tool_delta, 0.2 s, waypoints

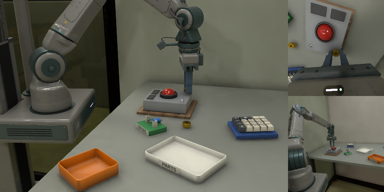R 137 335 1017, 0 100 0, -1 0 100, 23. Camera 396, -1 33 94, 100 3 0

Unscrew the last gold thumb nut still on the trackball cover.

R500499500501499448477
